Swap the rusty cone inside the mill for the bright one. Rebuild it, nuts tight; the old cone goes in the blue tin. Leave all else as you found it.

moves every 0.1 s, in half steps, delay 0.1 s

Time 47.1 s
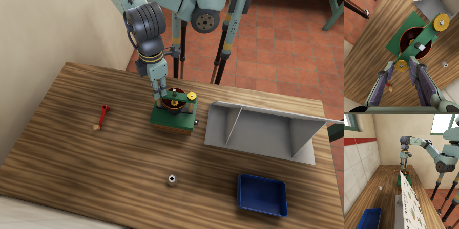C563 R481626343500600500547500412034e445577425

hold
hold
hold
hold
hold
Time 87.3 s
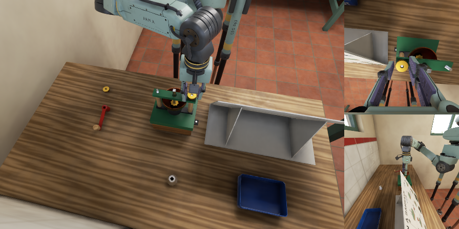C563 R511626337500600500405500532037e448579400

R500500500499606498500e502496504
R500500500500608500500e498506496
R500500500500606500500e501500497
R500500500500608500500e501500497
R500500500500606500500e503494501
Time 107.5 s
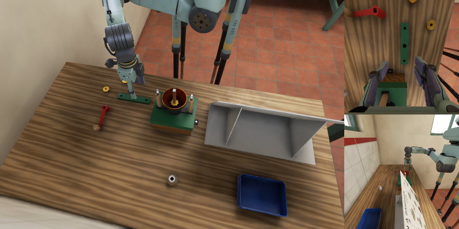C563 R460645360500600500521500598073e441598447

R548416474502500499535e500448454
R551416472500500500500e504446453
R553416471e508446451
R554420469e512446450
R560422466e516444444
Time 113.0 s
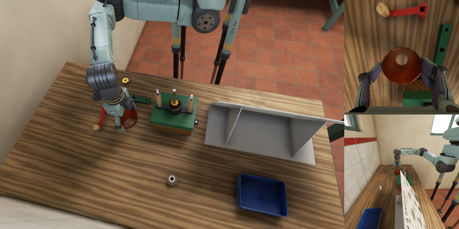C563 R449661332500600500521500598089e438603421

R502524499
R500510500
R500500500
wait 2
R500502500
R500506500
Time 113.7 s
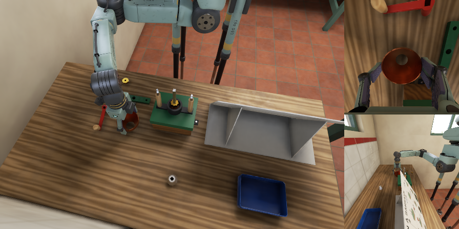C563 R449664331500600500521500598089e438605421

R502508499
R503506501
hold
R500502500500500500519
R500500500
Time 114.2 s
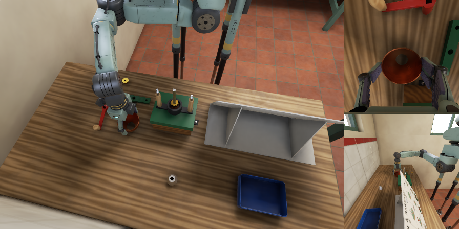C563 R449666332500600500521500598089e437606421

hold
hold
hold
hold
hold
hold
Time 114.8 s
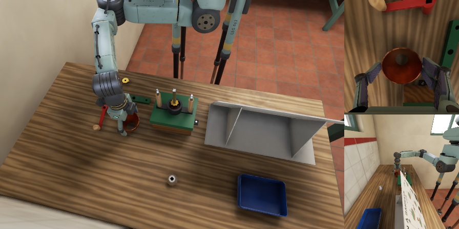C563 R449666332500600500521500598103e437606421

hold
hold
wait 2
R500488500
R500470500
R500446500e504470498
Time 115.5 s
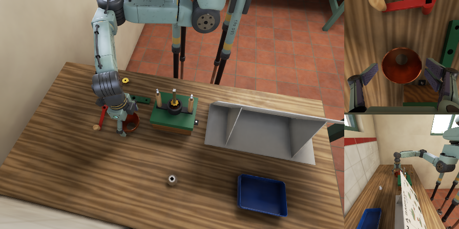C563 R449664332500600500521500598108e438605421

R503428501e505458502
R508412503e507454501
R516406506500500500460e509454501
R528404510500500500460e512450502
R540408514500500500460e512452504
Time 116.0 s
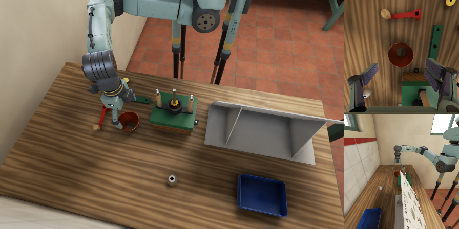C563 R452642333500600499521501598107e440592422

R553416519500500500460e513454505
R561426522502500499460e512460504
R572440526502498499460e512464504
R581456529502498499460e511468506
R577484529501500497461e509480505
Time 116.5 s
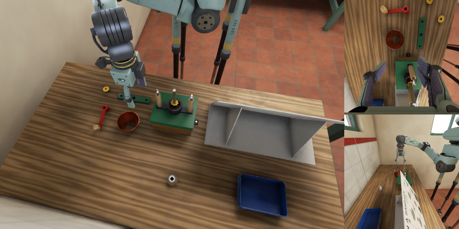C563 R469621339499600499520501598068e443581423

R566514524e502494506
R545542514
R523560508500500500500
R508558503
R501544502e494518502
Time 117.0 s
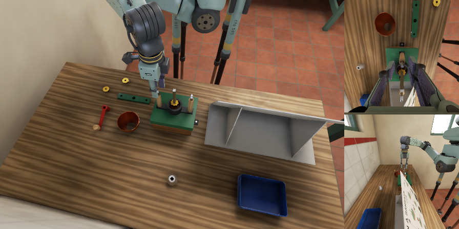C563 R481630343499600500520501598033e442584424

R500530500e496510502
R500520500e498506501
R500510500
R500504500
hold
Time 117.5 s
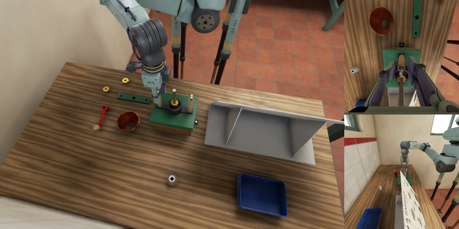C563 R481636343500600499520501598033e442586424

R500500500500500500477
hold
hold
hold
hold
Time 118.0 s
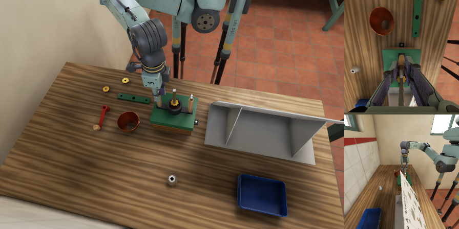C563 R481636343500600499520501598016e442586424

hold
hold
hold
R500486500
R500468500
R500448500
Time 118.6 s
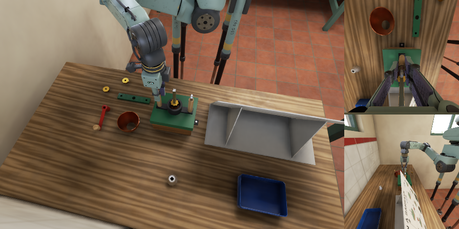C563 R481634343500600500520501598015e442585424

R500436500e512470497
R500432500e513468499
R500432500e513470495
R500432500e513470495
R500434500e508484488
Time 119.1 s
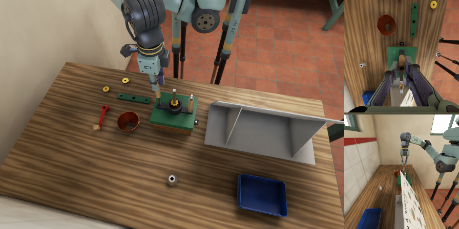C563 R481616343500600499520501598015e445576423

R500444500
R497460497
R486484486
R470510476
R453534461
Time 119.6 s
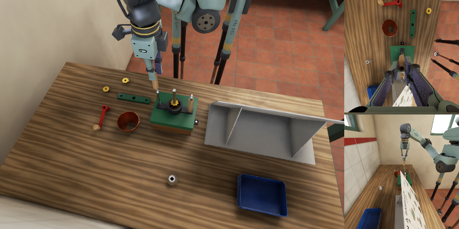C563 R479605341500600500520500598015e446576419

R442550450e488528477
R436560446e489530474
R436564444e489534474
R433568443e490538472
R436568444e491538469
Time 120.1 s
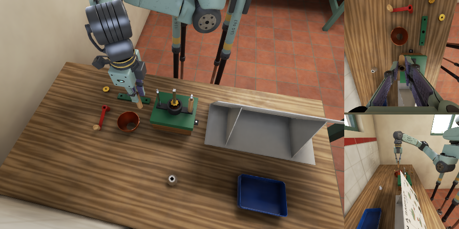C563 R463620327501600500520500598015e443585411

R437568448e493538468
R437568448e495540467
R436572446e498538464
R439572447e501538465
R442570450496500502500e502536464
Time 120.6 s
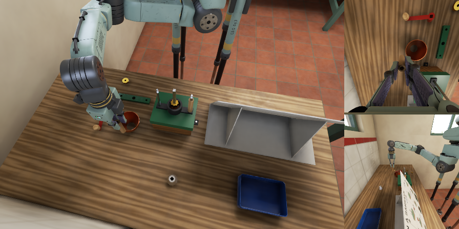C563 R446639313501600500520499598015e442595401

R446570453e504538462
R456560462e504534468
R469550472e504524479
R480536484
R492522492
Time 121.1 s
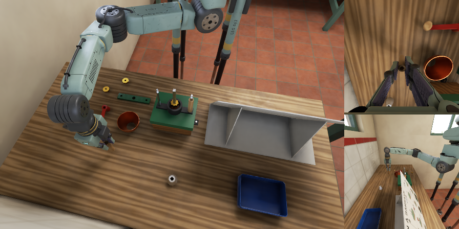C563 R434655303501600499520501598015e443603393

R497510499
R500502500
R500500500
hold
hold
R500504500
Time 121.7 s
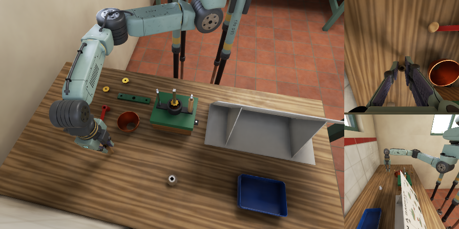C563 R433658302500600499520501598015e443604393

R502510499503500501500
R502510499
R501508497503500501500
hold
R500502500500500500517
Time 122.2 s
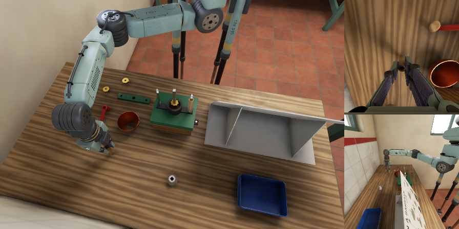C563 R434660302499600501520500598015e444605391

hold
hold
hold
hold
hold
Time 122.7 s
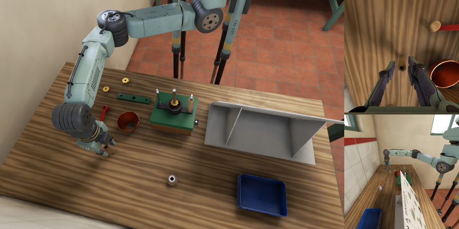C563 R434660302499600500520500598033e444605392

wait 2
R500486500
R500470500
R503460501
R509458505
R530452514e500468511
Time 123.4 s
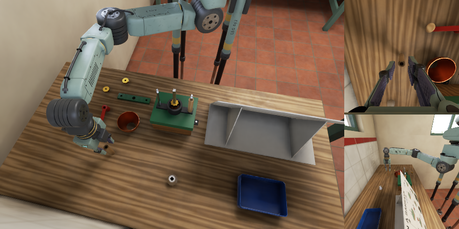C563 R434652303499600500520500598033e444602392

R550446522
R567440531
R577440535
R585440538e500464526
R588442539e503462523
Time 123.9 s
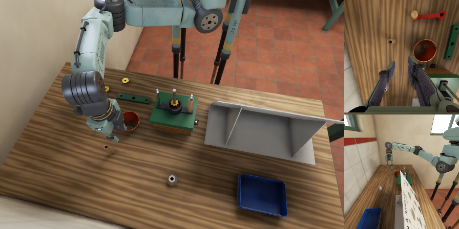C563 R453636311499600500520501598033e444592399

R588444539e504466520
R588448539e506468515
R588452539e507470512
R591454542e510468509
R594458543e511468506
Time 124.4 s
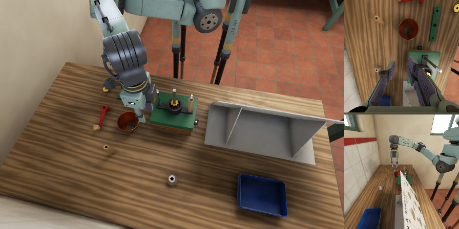C563 R477622322499600500520501598033e445583403

R596464542501500497500e512470502
R598472542e512474497
R598484544e513476495
R593508541e510484492
R583532537501500497500e505494487
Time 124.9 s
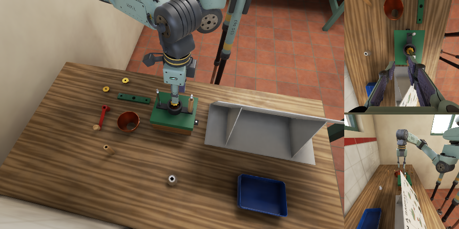C563 R503617334499600499520501598033e449575403

R553556523e497512488
R526570511e491524493
R510566504e490526496
R505554502e488524498
R502536499e491518499
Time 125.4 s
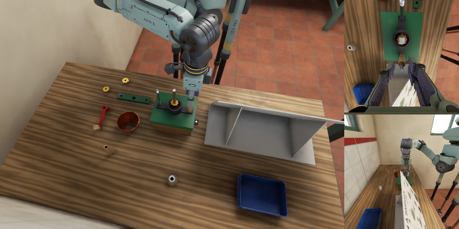C563 R511633337500600500521500598033e447580401

R500522500
R500508500
hold
hold
R500500500500500500478
hold
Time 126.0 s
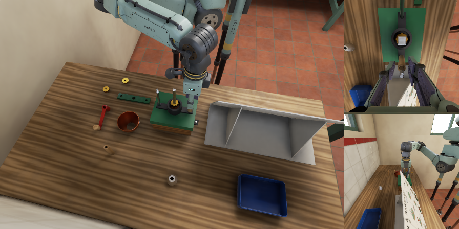C563 R511636337500600500520500598033e447581401

hold
hold
hold
hold
hold
